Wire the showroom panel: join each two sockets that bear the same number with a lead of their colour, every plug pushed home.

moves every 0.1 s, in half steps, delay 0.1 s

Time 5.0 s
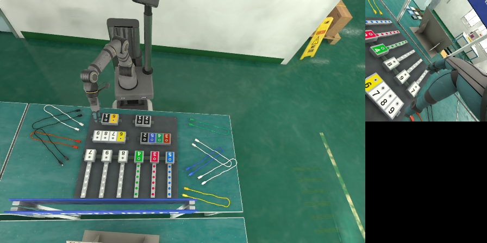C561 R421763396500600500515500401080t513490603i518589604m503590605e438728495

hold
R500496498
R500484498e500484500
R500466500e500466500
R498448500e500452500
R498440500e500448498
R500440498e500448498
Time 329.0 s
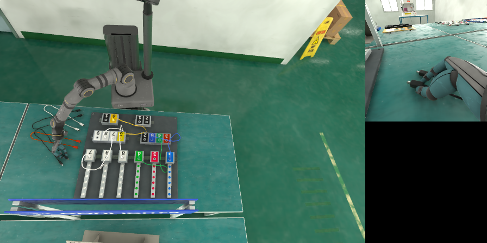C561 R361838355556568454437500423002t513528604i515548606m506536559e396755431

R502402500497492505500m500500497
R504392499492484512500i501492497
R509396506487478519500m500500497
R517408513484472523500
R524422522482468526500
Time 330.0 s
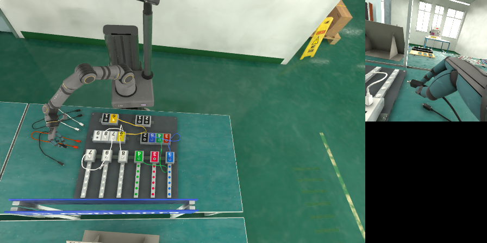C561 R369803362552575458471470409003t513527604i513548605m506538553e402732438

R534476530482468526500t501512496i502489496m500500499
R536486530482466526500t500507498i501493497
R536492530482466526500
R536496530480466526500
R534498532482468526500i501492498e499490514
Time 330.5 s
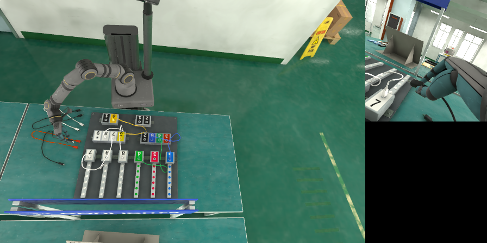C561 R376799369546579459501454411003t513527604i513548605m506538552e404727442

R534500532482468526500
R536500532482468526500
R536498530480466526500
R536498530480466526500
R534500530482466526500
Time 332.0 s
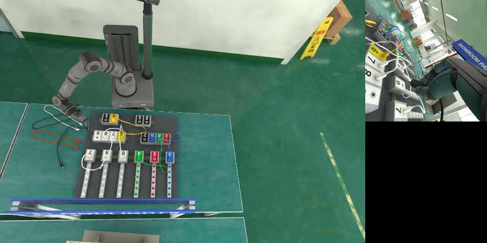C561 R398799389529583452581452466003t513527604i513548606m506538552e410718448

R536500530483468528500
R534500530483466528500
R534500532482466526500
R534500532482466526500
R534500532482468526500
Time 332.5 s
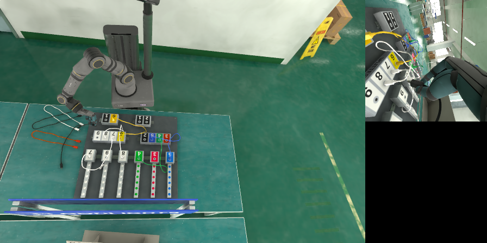C561 R407799397525581446595469496003t513527604i513548606m506538552e415714451

R534500530480468526500
R534500530482468526500
R534500530482468526500
R529500525484470523500
R522500520486474521500
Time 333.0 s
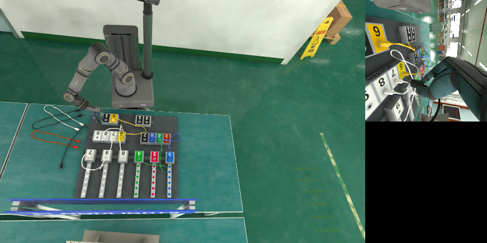C561 R413799403523578441597487521003t513527604i513548606m506538552e422709455

R514500512489480516500
R509500506492484512500
hold
hold
hold
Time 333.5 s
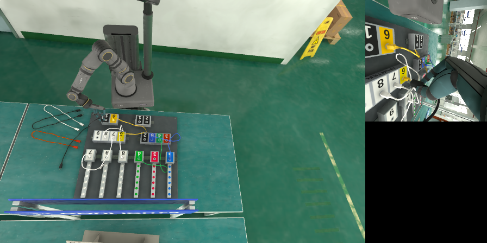C561 R417799406523575438593501536003t513527604i513548606m506538552e426707458

R500498500
hold
B492500500
B478500500
B465499500
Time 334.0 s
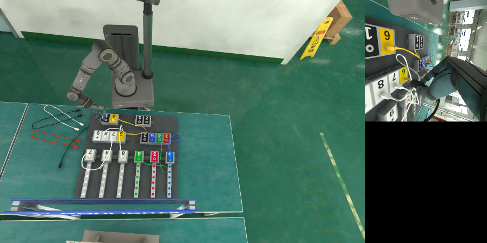C561 R417799407523575438593501536003t513527604i513548606m506538552e426707459

B460499500
B466499500
B481500500
hold
hold
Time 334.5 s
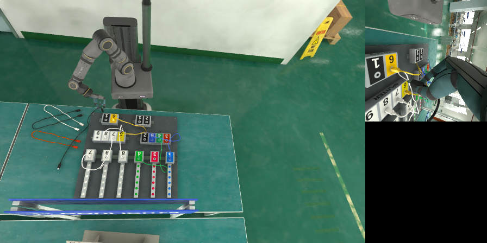C561 R414799425523575438593501536003t513527604i513548606m506538552e423707475

hold
hold
hold
hold
R500516498498500498500
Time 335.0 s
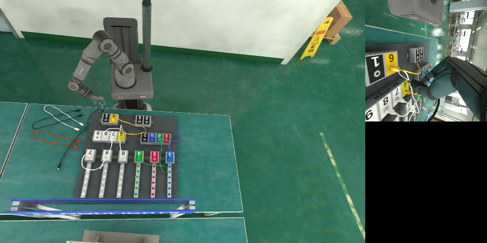C561 R414799424523575438593501536003t513527604i513548606m506538552e423707475

R500534500495500497500
R498560500491500496500
R498576500487500494500
R498584500484500493500
R500580500486500492500t501508498i502491497
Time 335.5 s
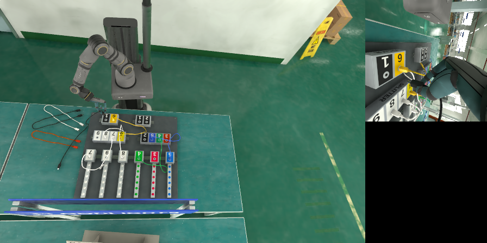C561 R414810423525571434593500536003t513527604i513548606m506538552e417710470

R500564502491500496500t501510497i502489496
R500546502t501512496i502488495
R500524500t501510497i502490496
Rt501507498i501493498
hold
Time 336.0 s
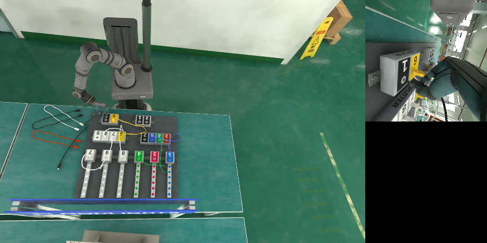C561 R414821424527566430593500536003t514527604i514548605m506538552e407718464

hold
Ri501492497
hold
hold
hold
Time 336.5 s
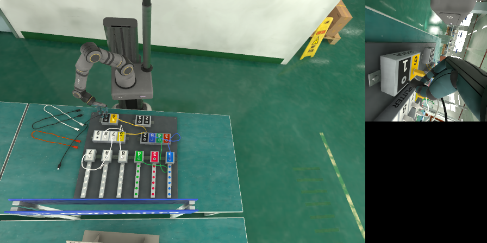C561 R414821424527566430593500536003t514527604i514548605m506538552e407718464

R500504500499500496500
R500508500499500494500
R500510498499500494500
R500508498
R502506498
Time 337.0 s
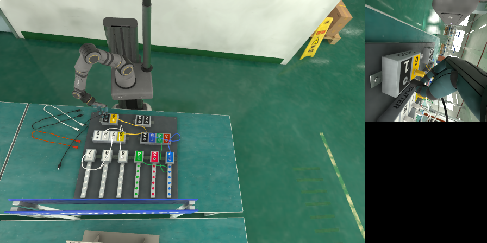C561 R414822424529565430593497536003t514527604i514548605m506538552e406720463

R500506500
R500506500
R500508500500504500500
R502506500500516500500
R504506499500530500500
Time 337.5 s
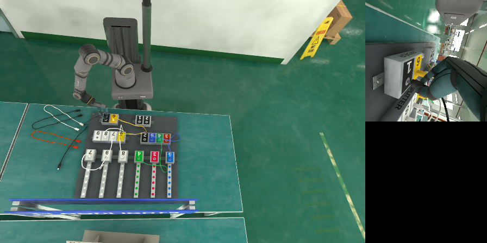C561 R414824424529565430593497536003t514527604i514548605m506538552e405721463

R506504499500540500500t501508497i501492497
R506504499500546500500t501510497i501490497
R506504499500546500500t502512496i502488496
R506504499500546500500t502513496i502486495
R506502497500546500500t503515495i503484494
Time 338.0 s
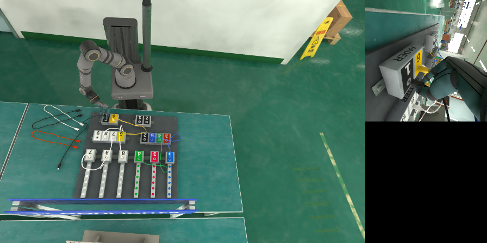C561 R414824424506564424600497505002t513528604i513548606m506538552e405718466

R506502497502544500500t503516494i503483493
R504502499502532500500
R502502500
hold
hold
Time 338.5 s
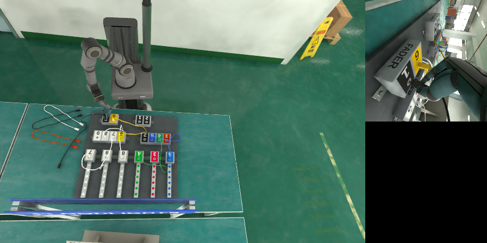C561 R415825424488565425598497481002t513528604i513548606m506538552e407716469

hold
hold
hold
R498504498500486500500t504524489i505475487m500500501
R495508497500472500500t505530485i507469482
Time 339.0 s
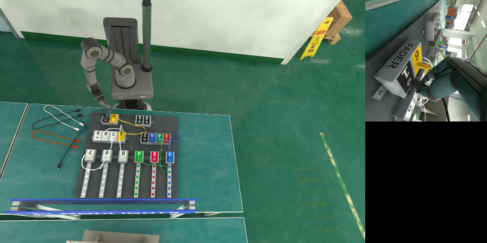C561 R415825424488565425598497481002t513528604i513548606m506538552e407716469

R491512498500464500500t505530484i507469481
R491514498500460500500t505531484i507468481
R489516498502460502500
R489516496502460502500e480526481
R491516496502460502500
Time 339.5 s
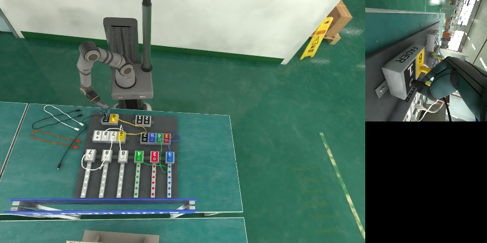C561 R414826424509565424600497509001t512530603i513549606m506538553e404719466

R489514496500460500500
R491516496500460502500
R491516496502462502500t505528485i508466479m500500499
R493514495502474502500
R495512497502486502500
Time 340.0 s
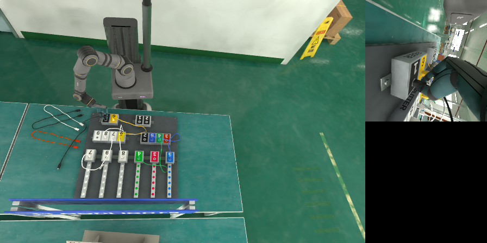C561 R413827423531564430593496537000t510532602i513550606m506538553e402724462

hold
hold
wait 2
R500506498t503515494i504480492
R500500498t501500500i500499500
R498500500t500499500i500501500
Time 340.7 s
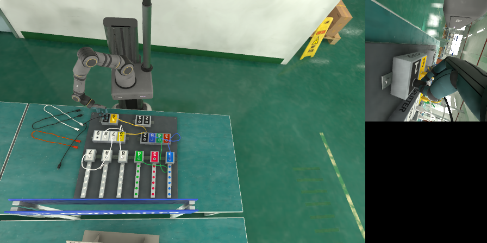C561 R413827423533565431591496540000t510532602i513551606m506538552e402725461

R496500503t500498500i500501500
R492498512t500498500i500501499
R485490519t500497500i500501499
R480470526t501494501i500505499m500499504
R478446526500502498500t502495501i500504499
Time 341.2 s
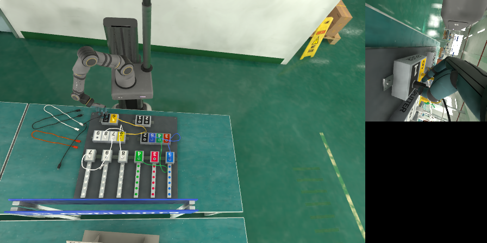C561 R411826426533565431591497541005t510528603i512555606m506537552e402724462

R476424527503510493500t502496501i500502499m500499506
R474412525504518487500t502497501i500499500m499500505
R470420514507528480500m499500505
R469438498508534476500m500500502
R468460482509536472500m500500502
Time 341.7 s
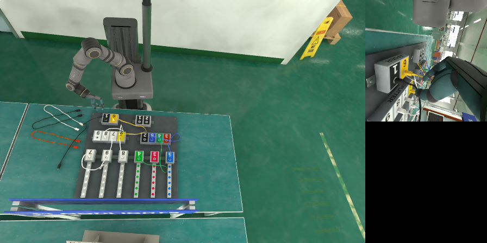C561 R405810431529565429595489529011t512523604i513557606m505536560e407716469

R470476471509536472500
R473490464511536472500
R476496460511536472500m500501501
R476500458511536472500
R476500458511536470500
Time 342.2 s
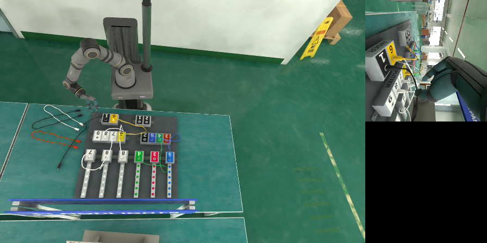C561 R399806424523565427594467500012t513522604i513557606m505536562e405717470

R476500460511534470500
R476498460511534470500
R476498460511532470500
R476500460510532468500
R476500460510532468500
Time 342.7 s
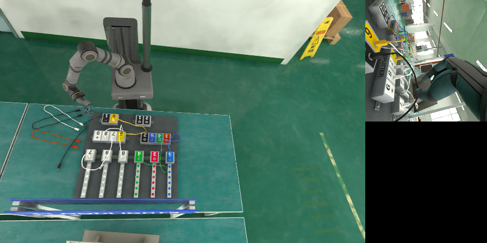C561 R394806416520566428583449476012t513522604i513557606m505537562e401721468

R476500460508532468500
R476500460508532468500
R476500460508532466500
R474500460510532466500
R476500460508530466500
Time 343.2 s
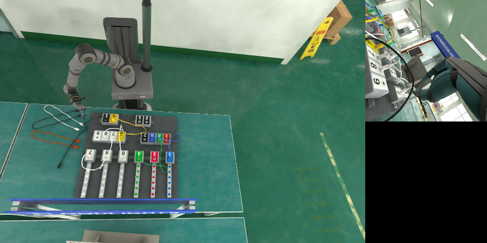C561 R388806406519566428556432453012t513522604i513557606m505537562e398724466

R476500460508530466500
R476500460506530464500
R474500460506532464500
R474500460506532464500
R476500460506530464500e494508501
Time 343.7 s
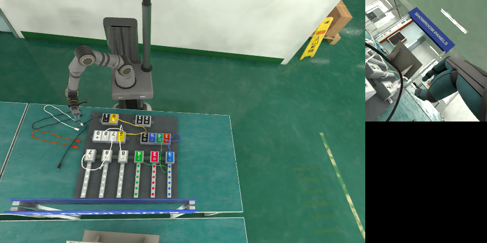C561 R382806397520565427523424439012t513522604i513557606m505537562e397727465

R476500460504530465500
R476500460504530467500
R476500460504532467500
R476500460504532465500
R477500462504532465500
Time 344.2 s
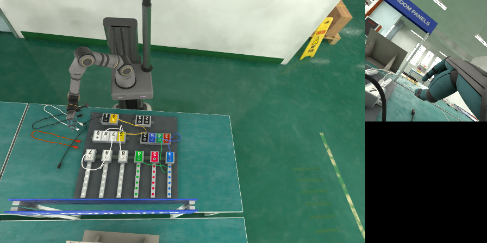C561 R377806388520562424488425435012t513522604i513557606m505537562e396728464

R477500462502532467500
R477500462502532467500
R476500460502534467500
R476500460502534467500
R478500459502534467500
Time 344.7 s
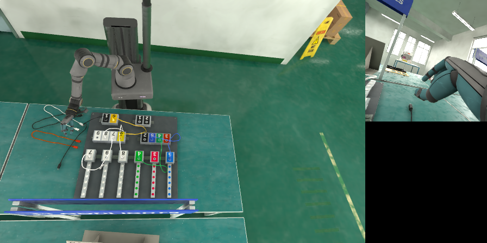C561 R371806380517558421454434441012t513522604i513557606m505537562e396729463

R479500461502534469500
R479500461502534469500
R477500462502536469500
R478500459502536469500
R478500459503536471500
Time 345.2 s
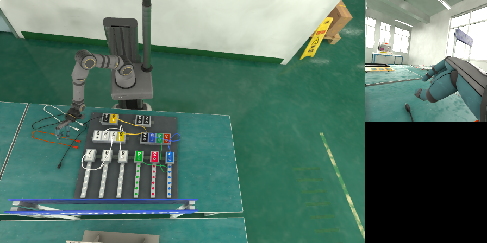C561 R366806371510556418425450457012t513522604i513557606m505537562e398729460

R478498459503538471500
R476498460503538473500
R478498459505538473500
R476500460505538473500
R476498460507538472500
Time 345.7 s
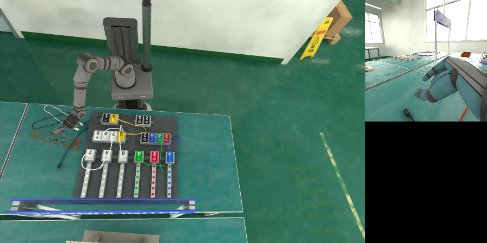C561 R361806363500557418409467477012t513522604i513557606m505537562e402729455

R476500460507538472500
R478508459507538472500
R481518461509540474500
R484534466509540474500e522542453
R489552472510536476500e510554457
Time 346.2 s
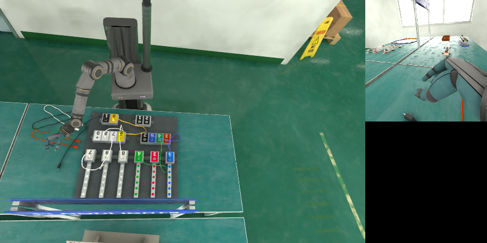C561 R355808353488563424401489506012t513522604i513557606m505537562e409733446

R493572483507528480500e500560465
R497582493506516487500
R500576500503508493500
R498560502
R498536502
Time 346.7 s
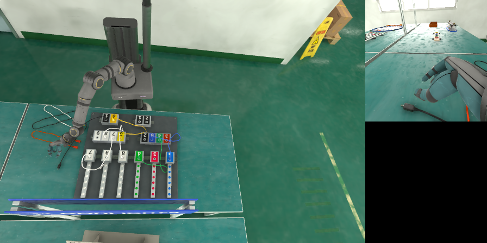C561 R354822350485568429402500521012t513522604i513557606m505537562e410745438

hold
hold
hold
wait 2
R504508491500498500500
R510520480500494500500
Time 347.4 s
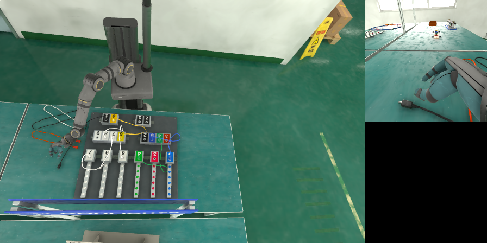C561 R353826351484568429402500522012t513522604i513557606m505537562e409748437

R515538469500488500500
R518550466500484500500
R515556471500484500500
R510554480
R504544489500494500500
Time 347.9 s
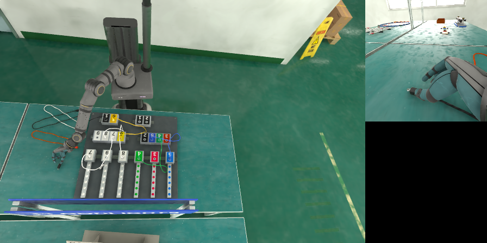C561 R357836344491568428401500513012t513522604i513557606m505537562e410757435

R503532495
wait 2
R500502500
hold
Ri500499499
Rt500502500i500496499
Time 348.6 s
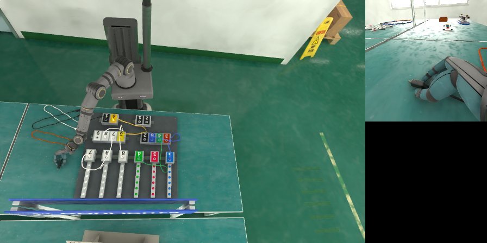C561 R357841343492568427401500511012t513522604i513557606m505537562e410763434

R500502500500496500500t500504500i500495500
R500502500500494500500
R498502500500494500500t499504500i500496500
Rt499503500i500495500
Rt499503500i500495500
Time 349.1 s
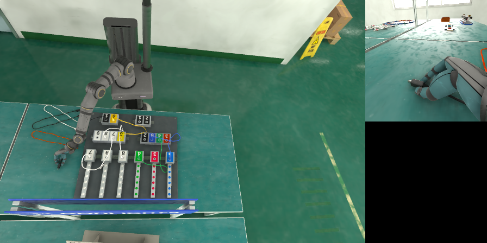C561 R357841344494568427400500508006t513526604i513552605m505537562e409763434

Rt500504500i501495500
Rt500505499i501494498
R502500500t500512496i502488495m500500497
R502486502t501517493i503483492
R501468506i503484493
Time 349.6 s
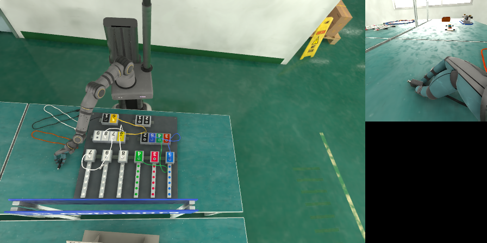C561 R357841344494568427400500508002t514528604i513548605m505537561e409762434

R501444516t501511496i502490496m500500497
R502424524t500506498i501494498
R507406537m500500497
R511394549502498502500t501507498i501492497
R518390562509496502500t501509497i501491496m500500498
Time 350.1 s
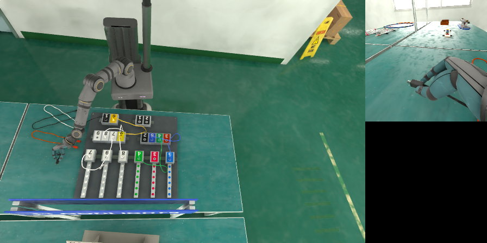C561 R358827348494568427400500508003t513528604i514549605m505537557e409749437

R521392571515494505500t501511497i501489496m500500498
R529398578521490506500t501513496i502488496m500500498
R535406581526488507500t501515495i502486495m500500498
R544414585528486509500t502516494i503484493
R551422588530484511500m500501498
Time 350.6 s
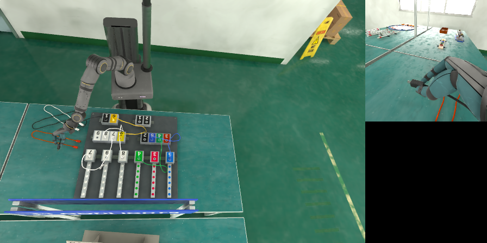C561 R364804365495577436400495501002t513528604i513549605m506537554e416723449

R560430591532484510500
R565436590532484510500
R575444588534484510500
R581450587534484510500
R589458583534484510500
